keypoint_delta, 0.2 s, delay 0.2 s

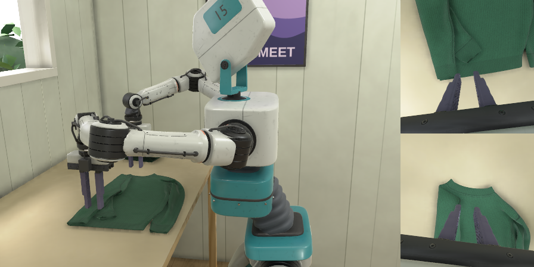R -271 507 1493, -1 100 0, 98 1 -18, 30. L -340 506 1114, -1 100 0, 98 1 -19, 30. Base. Camera 1379, -1 25 97, 100 2 0

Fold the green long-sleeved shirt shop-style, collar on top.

R524500497505501499497500501 L525492488506500497513502516 B500500500
